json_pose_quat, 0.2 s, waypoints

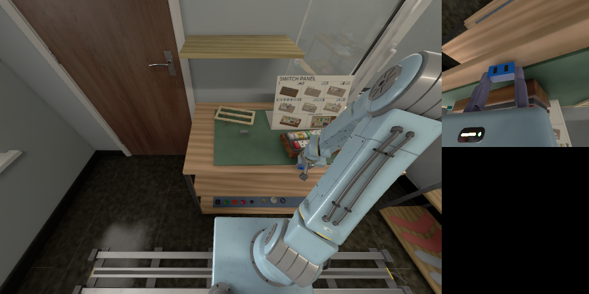R 410 -187 32, 19 -5 -98, 19 98 -2, 41. Base. Camera 16 185 636, 64 1 -77, 2 -100 0
{"arm": {"position": [0.410, -0.187, 0.032], "rotation": [0.097, 0.095, 0.991, -0.017], "gripper": 0.041}, "base": [0.000, 0.000, 0.000]}

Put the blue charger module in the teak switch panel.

{"arm": {"position": [0.407, -0.169, 0.042], "rotation": [0.057, 0.045, 0.996, -0.054], "gripper": 0.031}}
